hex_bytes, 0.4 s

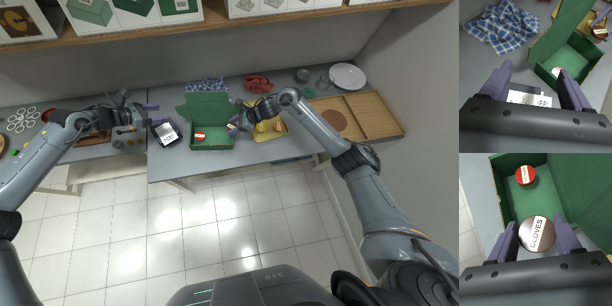R 9 630 378, -67 74 7, 10 0 99, 54. L -295 552 397, 65 57 51, 62 0 -79, 70. Base. Camera 756, 0 93 36, 100 0 0

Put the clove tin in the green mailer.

B096C7AD39007FF6EB879800800800800800800416800800800
